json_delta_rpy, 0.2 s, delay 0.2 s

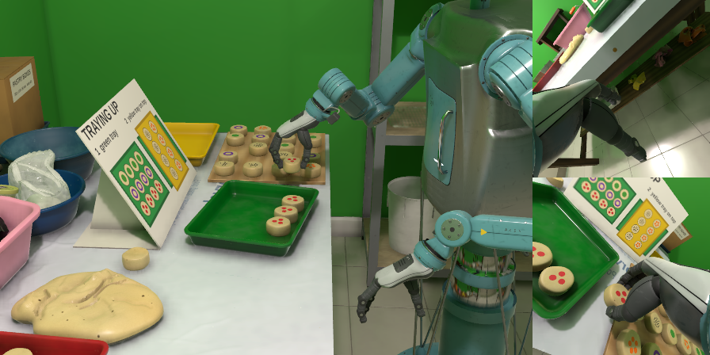R 446 -171 860, 0 0 -100, 98 -21 0, 40, tips 15 19 124, 21 73 125, 4 74 125. L 275 240 695, 0 0 -100, -100 0 0, 96, tips 15 12 123, 21 -106 124, 4 -106 125. Base. Camera 560 1309 1449, -3 -92 -39, -100 4 -1

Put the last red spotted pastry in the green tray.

{"right": {"position": {"x": 10.5, "y": 45.7, "z": 0.1}, "rotation": {"roll": -0.1, "pitch": -0.1, "yaw": 7.0}, "grip": 0.26}}
